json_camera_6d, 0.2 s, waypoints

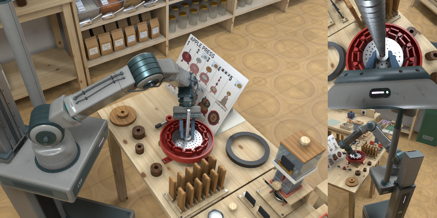R 97 109 1408, 2 100 4, -100 2 -2, 33. Base. Camera 1936, 0 -72 -70
{"arm": {"position": [0.097, 0.109, 1.408], "rotation": [0.024, 0.040, -0.999, -1.000, 0.020, -0.023], "gripper": 0.033}, "base": [0.000, 0.000, 0.000]}

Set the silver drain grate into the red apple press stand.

{"arm": {"position": [0.098, 0.111, 1.411], "rotation": [0.024, 0.040, -0.999, -0.999, 0.023, -0.023], "gripper": 0.023}, "base": [0.000, 0.000, 0.000]}
